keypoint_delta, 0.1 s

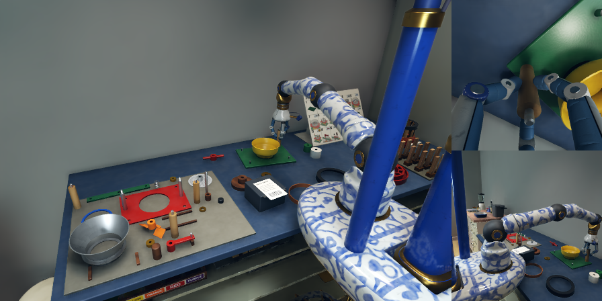R 282 608 1318, -2 100 -2, -84 -3 -53, 17, tips 0 -15 146, 15 9 146, -14 8 146. Base. Camera 686, 0 47 88, 100 0 0

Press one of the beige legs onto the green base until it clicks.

R500505500511501507489500493t500531479i462478465m537479466 B500500500
